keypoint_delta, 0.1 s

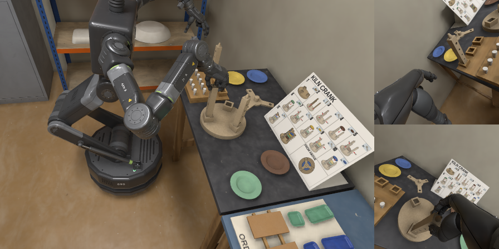R 186 649 830, 3 100 8, 98 -5 17, 21, tips 15 28 124, 24 64 125, 6 64 125, -10 43 56, -22 42 51. L 126 694 1368, 0 100 0, -98 0 20, 96, tips 15 12 123, 23 -106 124, 6 -106 125, -10 -40 66, -21 -39 60. Base. Camera 1669, 8 73 68, 99 -11 0

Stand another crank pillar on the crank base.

R507509509509498496480501491t501516496i499492497m500492497r500500500l500500500 L500500500500500500500500500t500500500i500500500r500500500l500500500 B500500500
